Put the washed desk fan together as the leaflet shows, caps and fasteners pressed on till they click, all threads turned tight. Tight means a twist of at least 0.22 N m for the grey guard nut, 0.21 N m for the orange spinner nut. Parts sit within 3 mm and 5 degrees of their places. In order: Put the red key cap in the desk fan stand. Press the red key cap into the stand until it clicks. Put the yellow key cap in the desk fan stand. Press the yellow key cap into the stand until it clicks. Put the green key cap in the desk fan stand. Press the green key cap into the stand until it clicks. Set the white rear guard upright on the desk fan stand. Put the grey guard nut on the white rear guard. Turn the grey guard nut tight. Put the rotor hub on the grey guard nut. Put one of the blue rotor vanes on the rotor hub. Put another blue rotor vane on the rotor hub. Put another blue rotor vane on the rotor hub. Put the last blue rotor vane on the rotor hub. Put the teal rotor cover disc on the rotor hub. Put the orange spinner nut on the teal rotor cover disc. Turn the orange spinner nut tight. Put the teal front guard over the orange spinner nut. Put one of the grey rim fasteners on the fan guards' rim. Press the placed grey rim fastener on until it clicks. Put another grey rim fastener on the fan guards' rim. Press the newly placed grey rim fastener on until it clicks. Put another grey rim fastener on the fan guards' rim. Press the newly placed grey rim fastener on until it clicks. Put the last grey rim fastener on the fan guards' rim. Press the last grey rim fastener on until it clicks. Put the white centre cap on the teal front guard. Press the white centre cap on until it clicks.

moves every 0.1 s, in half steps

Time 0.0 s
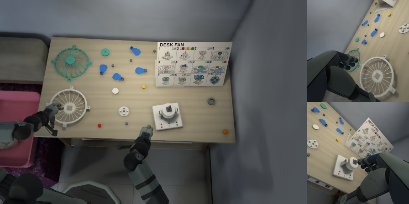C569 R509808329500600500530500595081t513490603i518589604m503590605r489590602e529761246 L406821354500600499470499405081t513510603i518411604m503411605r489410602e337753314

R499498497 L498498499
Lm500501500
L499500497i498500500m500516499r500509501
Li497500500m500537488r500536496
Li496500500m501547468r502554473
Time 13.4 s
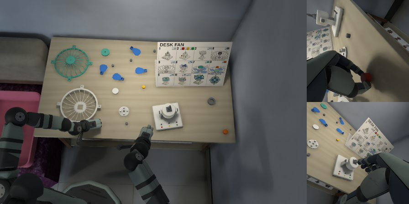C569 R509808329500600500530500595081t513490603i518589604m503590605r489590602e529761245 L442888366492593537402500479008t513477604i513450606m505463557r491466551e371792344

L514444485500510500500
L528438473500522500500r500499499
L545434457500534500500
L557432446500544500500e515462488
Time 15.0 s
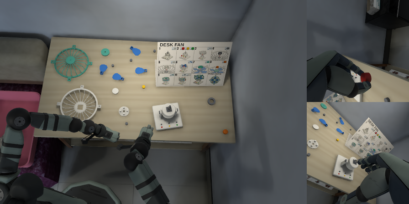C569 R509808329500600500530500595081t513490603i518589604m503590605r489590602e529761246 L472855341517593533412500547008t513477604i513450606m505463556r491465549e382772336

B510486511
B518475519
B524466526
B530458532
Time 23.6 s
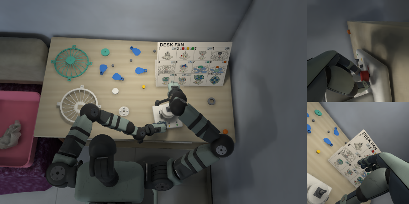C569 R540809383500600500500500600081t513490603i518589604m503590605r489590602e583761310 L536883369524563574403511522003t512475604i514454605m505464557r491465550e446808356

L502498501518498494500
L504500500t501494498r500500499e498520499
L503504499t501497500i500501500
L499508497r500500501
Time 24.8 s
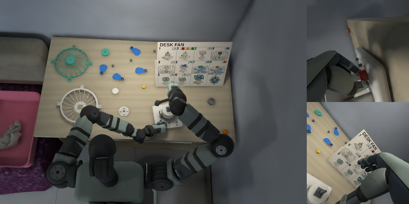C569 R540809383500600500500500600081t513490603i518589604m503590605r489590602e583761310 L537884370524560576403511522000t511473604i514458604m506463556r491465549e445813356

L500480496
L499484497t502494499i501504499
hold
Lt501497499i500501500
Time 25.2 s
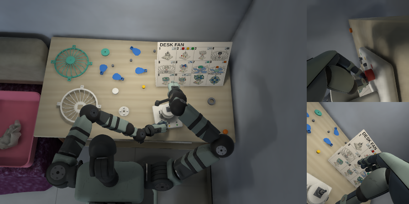C569 R540808383500600500501500600081t513490603i518589604m503590605r489590602e583761310 L538881369524560576403512522000t512469604i515460604m506462555r491465549e445812356

Lt501496499i500502499
Lt500500501i499497502m500501508r500501506
Lt500497501i499498501
Lt501496501i500499501
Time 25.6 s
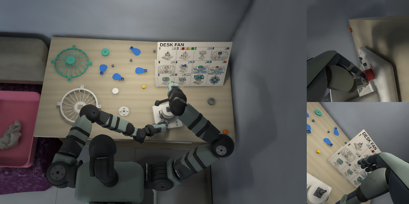C569 R540808383500600500501500600081t513490603i518589604m503590605r489590602e583761310 L537881370524561576403512522000t512469605i514457605m506464562r491466555e445812356

Lt500494500
L498494499t501495499i501504499
L498488499t501488496i502512496m500500498r500500499
L494488494t501493497i501508497m500500497r500500497
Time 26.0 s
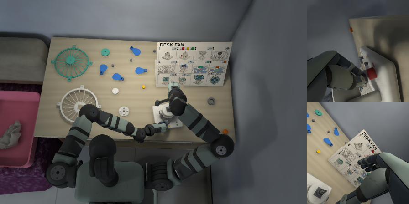C569 R540808383500600500500500600081t513490603i518589604m503590605r489590602e583761310 L537880370524560576403511522000t512465605i515458605m506463562r491466555e445811356

L490494486t501495498i500504498
L488498485m500500497r500500498
L488500485r500499498
Lm500500498
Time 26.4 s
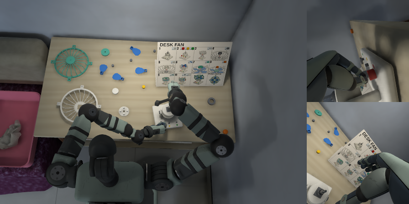C569 R540808383500600500500500600081t513490603i518589604m503590605r489590602e583761310 L535880367524561576403512522000t512466604i514457605m506463558r491465552e444810356

L496500495
Lt501496499i501504499
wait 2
L497502498t501496498
L498506499
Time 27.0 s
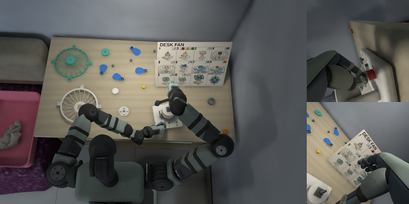C569 R540808383500600500501500600081t513490603i518589604m503590605r489590602e583761310 L535880367524560576403512522000t512466605i514457605m506463558r491465551e444810356

L499508497
L499508497
L498510496t502491497i502509497
L498512496t502484494i503516493m500500499r500500499
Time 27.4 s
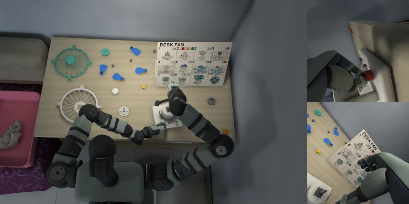C569 R540808383500600500500500600081t513490603i518589604m503590605r489590602e583761310 L535881367524560576403512521000t511466604i515457605m506463558r491465551e444811356

Lt503480492i503520490m500500498r500500498
Lm500500497
Lr500499498
Lt506482492i504520490m500500498r500499498
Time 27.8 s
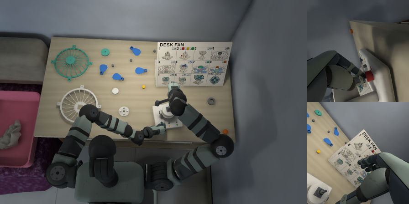C569 R540808383500600500501500600081t513490603i518589604m503590605r489590602e583761310 L535881367525560576403512521000t509462603i514458605m506463555r491464549e445811356

Lm500499498
L497514498
L497518498r500500499
hold
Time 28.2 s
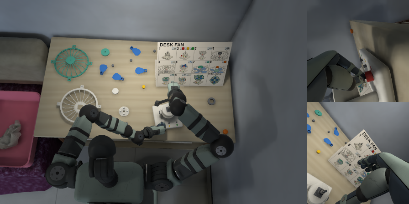C569 R540808383500600500501500600081t513490603i518589604m503590605r489590602e583761310 L536881367525559577403513521000t508462603i514459605m506462553r491464547e445811356

Lt505488495i503514494m500499498r500499498
Lt504497499i501505498
L495518497t504500500i502503499m500500501r500500501
Lt504499499i502502499m500501503r500501503
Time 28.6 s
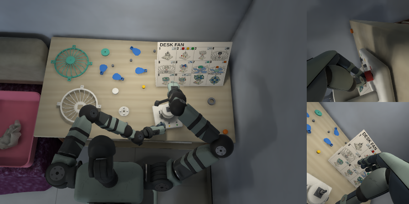C569 R540808383500600500500500600081t513490603i518589604m503590605r489590602e583761310 L535881367525559577403513521000t510465604i514458605m506462552r491464546e445811356

L497514498m500501504
L497506498m500501503r500501503
L495500497m500501502r500501502
L496492495m500500502e493500503
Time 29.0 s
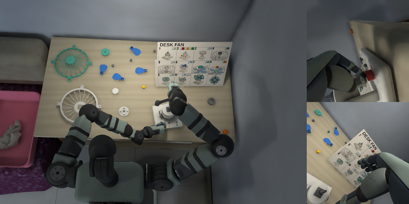C569 R540809383499600500501500600081t513490603i518589604m503590605r489590602e583761310 L535881367524560576403512522000t511465603i516457605m506463556r491465550e444810356

L496492495m500500501
hold
hold
Lr500500501
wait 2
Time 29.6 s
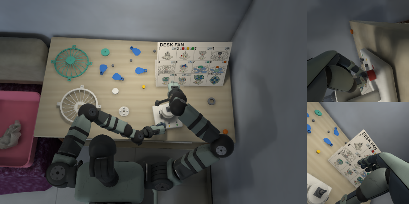C569 R540808383500600500500500600081t513490603i518589604m503590605r489590602e583761310 L535880367524560576403512522000t511465603i516457605m506463557r491465551e443810357

L496500500
L496502500
L497506501
L498508499
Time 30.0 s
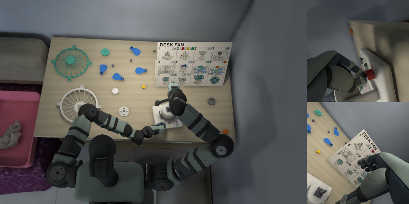C569 R540808383500600500500500600081t513490603i518589604m503590605r489590602e583761310 L535881367524560576403512522000t511465603i516457605m506463557r491465551e443810356

L497510498
L497512498
L497514498
hold
